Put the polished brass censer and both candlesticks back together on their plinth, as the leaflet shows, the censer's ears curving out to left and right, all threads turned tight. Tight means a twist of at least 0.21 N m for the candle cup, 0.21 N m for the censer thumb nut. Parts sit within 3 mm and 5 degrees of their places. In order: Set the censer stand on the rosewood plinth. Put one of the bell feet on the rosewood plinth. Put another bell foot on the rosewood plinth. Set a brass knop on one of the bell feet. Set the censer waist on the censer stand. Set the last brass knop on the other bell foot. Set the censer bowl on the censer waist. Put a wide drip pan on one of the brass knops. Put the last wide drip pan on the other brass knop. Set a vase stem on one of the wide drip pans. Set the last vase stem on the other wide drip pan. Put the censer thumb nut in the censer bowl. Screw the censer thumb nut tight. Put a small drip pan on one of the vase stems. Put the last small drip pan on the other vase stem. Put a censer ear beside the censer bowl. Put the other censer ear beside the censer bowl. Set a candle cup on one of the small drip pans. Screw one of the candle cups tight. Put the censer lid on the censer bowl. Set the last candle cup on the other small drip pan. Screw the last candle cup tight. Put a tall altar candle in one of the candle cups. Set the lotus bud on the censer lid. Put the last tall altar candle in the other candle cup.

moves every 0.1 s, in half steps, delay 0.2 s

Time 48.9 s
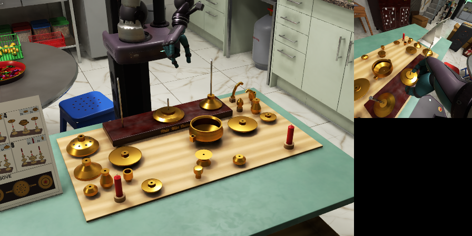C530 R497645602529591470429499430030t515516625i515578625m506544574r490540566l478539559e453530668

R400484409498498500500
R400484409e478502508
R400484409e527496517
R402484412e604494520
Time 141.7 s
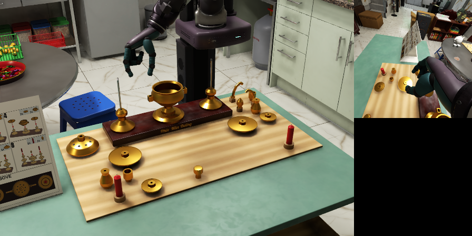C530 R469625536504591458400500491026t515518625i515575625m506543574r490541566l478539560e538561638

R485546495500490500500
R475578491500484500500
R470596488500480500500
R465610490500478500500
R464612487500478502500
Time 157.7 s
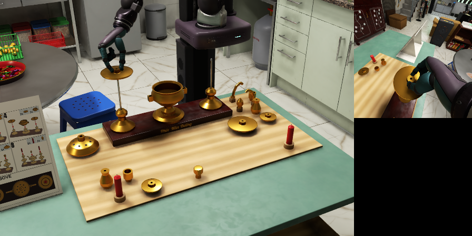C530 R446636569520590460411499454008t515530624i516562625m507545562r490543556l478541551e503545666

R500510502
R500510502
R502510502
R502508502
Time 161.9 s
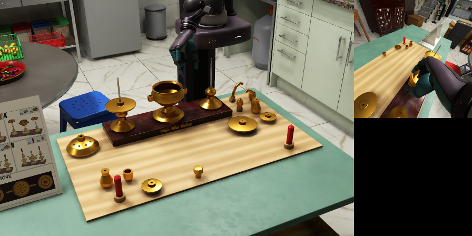C530 R511645589527590467423500436027t515518624i515576626m506544574r490540566l479539559e536533681

R579486502500492500500
R587488501500492500500
R596490499500490500500
R604502496500488500500
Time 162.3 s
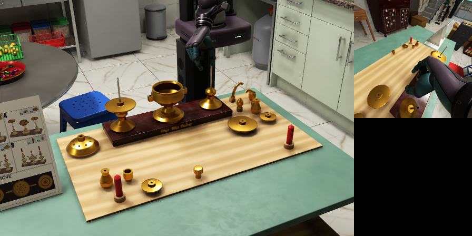C530 R526643589529590468426500432027t515518624i515576626m506544574r490540566l479539559e549534685

R606528486500486500500
R593556478502486500500
R568582470502488500500
R542596467500488500500e479532393
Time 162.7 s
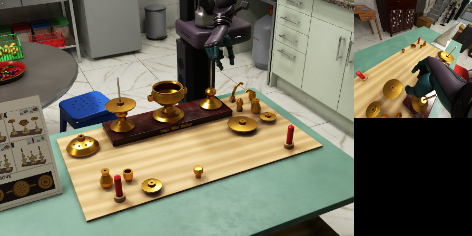C530 R545645588531590470431499427027t515518624i515576626m506544574r490540566l479539559e560537683

R525608464500488498500
R517614460500488498500
R513618460500490498500
R511616463498490500500
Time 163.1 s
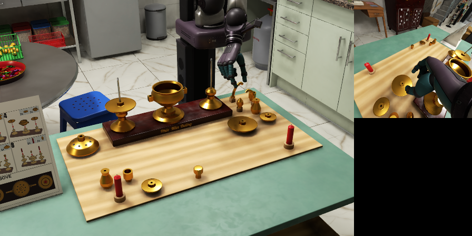C530 R553663581532591474437500422027t515518624i515576626m506544574r490540566l479539559e557544662

R507596475498492500500
R502572486
R499540494
R498518500
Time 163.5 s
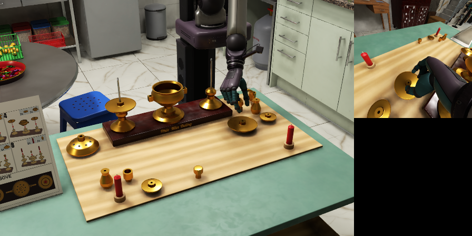C530 R555682575534591476441500419027t515518624i515576626m506544574r490540566l479539559e554557645

hold
hold
hold
hold
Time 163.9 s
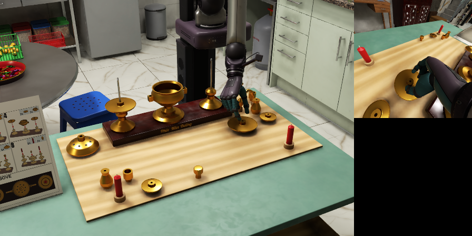C530 R555686575534591475442500419027t515518624i515576626m506544574r490540566l479539559e554558643

hold
R498500502
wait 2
R496514501t500505500i500495500
R496528501
R496536501i500495500
R496530499t500504500i500495500
R496518501t499504500i499495500
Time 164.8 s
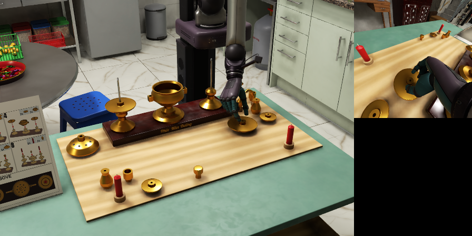C530 R555689575534591475442500419021t516522624i515572626m506544574r490540566l479539559e553562640

Ri499494500
Rt499504500i500494500
Rt499504500i500494500
Rt500505500i501493500
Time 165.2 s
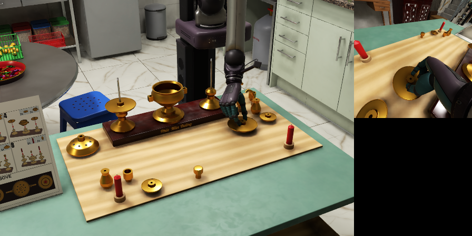C530 R554692575534591475442500419015t516525624i515567626m506544574r490540566l479539559e553563639

Rt499505500i500493500
Rt499501499i500497499
Rt500507498i501492497m500500499
Rt501514496i503486495m500500497r500500497l500500498
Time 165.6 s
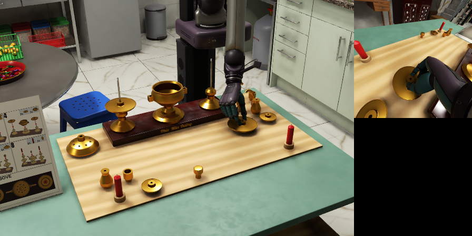C530 R554692574534591475441500419010t516527625i515562627m506544574r490540566l479539559e553563639

Rt501519494i503482493
Rt501518495m500500497r500500497l501500497
R502496502m500500497r500500497l501501497
R500476502500498500500m500500497
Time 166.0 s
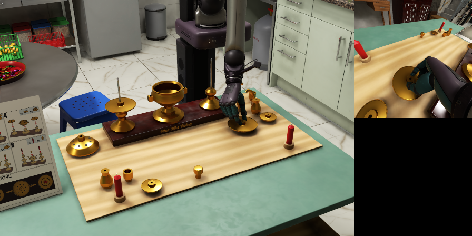C530 R554692574534591475441500419008t516529624i515561625m506544572r490540563l479539557e553563639

R499450504500496500500t501515496i503485495m500500497r500500497l500500498
R493416503500486500500t501513497i502487496m500500497r500501497l500500498
R491390506500476498500t502515496i502485495m500500497l500500498
R484376511500468498500t502517495i502483494m500500497r500501497l500501498
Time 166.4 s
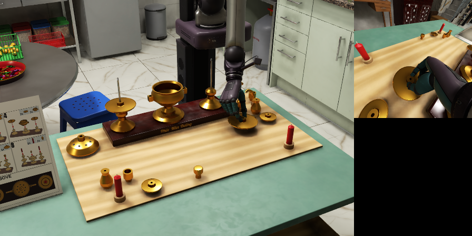C530 R554685575535591477444500417009t515529624i516561626m506544568r490540560l479539554e551558643

R480376519500464498500t503518495m500500497l500501498
R475390524500466500500m500500497r500501498
R473408528500470500500l500501499
R472420530500474500500
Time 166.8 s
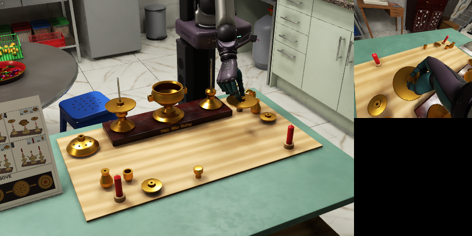C530 R552664578539591484462501408009t515529624i515561626m506544565r490541557l478541552e533544658

R472430530500476500500m500501499r500501499
R472434530498478500500
R472440530500480498500
R472438530500480498500
